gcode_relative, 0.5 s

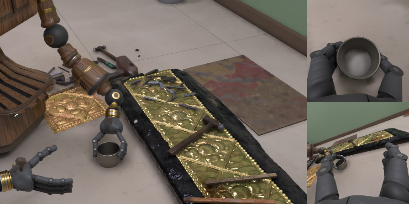R 492 -334 251, 66 75 -8, 71 -66 -25, 126, tips 0 -75 145, 23 74 147, 0 74 147, -23 74 147. L 484 3 40, 22 -75 -62, -96 -28 0, 82, tips 0 52 145, 23 -43 147, 0 -47 147, -23 -49 146. Camera 1115 -1171 1136, -30 79 -54, 94 35 0

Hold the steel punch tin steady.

T2 G91 G1 X0.0 Y0.0 Z0.0 A0.0 B0.0 C0.0 S125.9
T2 M100 (thumb) 0.0 26.7 -1.7
T2 M100 (index) 0.0 -53.5 -14.9
T2 M100 (middle) 0.0 -32.2 -1.4
T2 M100 (ring) 0.0 -49.7 -14.5
